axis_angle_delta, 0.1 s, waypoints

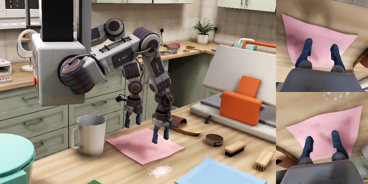R 400 -128 72, 0 0 -100, -94 -34 0, 50. L 339 44 72, 0 0 -100, 94 33 0, 50. Base. Camera -159 -1230 671, 36 88 -31, 93 -36 6

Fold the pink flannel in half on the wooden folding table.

right position: 0.0 0.0 -2.3; rotation: 0.12 -0.18 -0.98 0.6
left position: 0.0 0.0 -2.3; rotation: -0.22 -0.95 -0.22 0.3
base: 0.0 0.0 0.0
